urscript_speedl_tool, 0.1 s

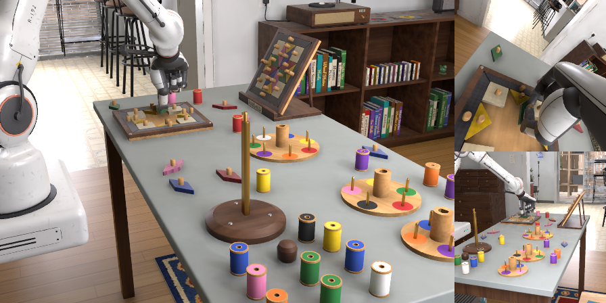R -197 454 1495, 0 100 5, -13 -5 99, 0, tips 24 51 154, 26 79 157, 9 64 89, -15 61 80, -31 59 72. Base. Camera 1246, -1 37 93, 100 1 0

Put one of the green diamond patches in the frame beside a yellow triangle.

speedl(in_tool([0.004, -0.006, 0.024, 0.00, 0.00, 0.00]), a=5)
rq_move(255)
set_thumb([0.000, 0.000, 0.000])
set_index([0.000, 0.000, 0.000])
set_middle([0.000, 0.000, 0.000])
set_ring([0.000, 0.000, 0.000])
set_little([0.000, 0.000, 0.000])
set_base([0.000, 0.000, 0.00])
